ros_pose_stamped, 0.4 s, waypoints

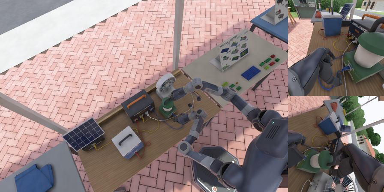R 656 -28 273, 41 0 -91, 26 96 11, 33, tips 15 14 125, 15 81 125, 7 43 74, -10 40 66, -21 39 60. L 579 26 91, 62 -8 -78, -15 -99 -2, 37, tips 15 -11 115, 15 -83 116, 6 -43 75, -10 -40 66, -21 -39 59. Base. Camera 308 483 1426, 42 -27 -87, -71 -69 -13
right_pose: {position: {x: 0.6557, y: -0.0285, z: 0.2730}, orientation: {x: 0.138, y: 0.968, z: 0.028, w: 0.209}}
right_gripper: {position: 0.0334}
right_thumb: {thumb_x: 0.0151, thumb_y: 0.0135, thumb_z: 0.1249}
right_index: {index_x: 0.0147, index_y: 0.0808, index_z: 0.1254}
right_middle: {middle_x: 0.0067, middle_y: 0.0431, middle_z: 0.0739}
right_ring: {ring_x: -0.0098, ring_y: 0.0400, ring_z: 0.0659}
right_little: {little_x: -0.0212, little_y: 0.0394, little_z: 0.0597}
left_pose: {position: {x: 0.5791, y: 0.0258, z: 0.0908}, orientation: {x: 0.940, y: -0.074, z: 0.332, w: 0.018}}
left_gripper: {position: 0.0367}
left_thumb: {thumb_x: 0.0146, thumb_y: -0.0112, thumb_z: 0.1149}
left_index: {index_x: 0.0151, index_y: -0.0828, index_z: 0.1164}
left_middle: {middle_x: 0.0061, middle_y: -0.0432, middle_z: 0.0746}
left_ring: {ring_x: -0.0099, ring_y: -0.0402, ring_z: 0.0660}
left_little: {little_x: -0.0215, little_y: -0.0392, little_z: 0.0595}
base: {forward: 0.0000, left: 0.0000, turn_left: 0.000}

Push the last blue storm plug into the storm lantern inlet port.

right_pose: {position: {x: 0.6425, y: -0.0873, z: 0.3045}, orientation: {x: 0.271, y: 0.943, z: 0.089, w: 0.172}}
right_gripper: {position: 0.0417}
right_thumb: {thumb_x: 0.0151, thumb_y: 0.0076, thumb_z: 0.1247}
right_index: {index_x: 0.0147, index_y: 0.0856, index_z: 0.1252}
right_middle: {middle_x: 0.0066, middle_y: 0.0425, middle_z: 0.0735}
right_ring: {ring_x: -0.0099, ring_y: 0.0401, ring_z: 0.0660}
right_little: {little_x: -0.0209, little_y: 0.0394, little_z: 0.0597}
left_pose: {position: {x: 0.6046, y: 0.0852, z: 0.1489}, orientation: {x: 0.934, y: -0.163, z: 0.315, w: 0.036}}
left_gripper: {position: 0.0408}
left_thumb: {thumb_x: 0.0141, thumb_y: -0.0089, thumb_z: 0.1169}
left_index: {index_x: 0.0150, index_y: -0.0850, index_z: 0.1186}
left_middle: {middle_x: 0.0066, middle_y: -0.0437, middle_z: 0.0753}
left_ring: {ring_x: -0.0099, ring_y: -0.0402, ring_z: 0.0655}
left_little: {little_x: -0.0209, little_y: -0.0388, little_z: 0.0587}
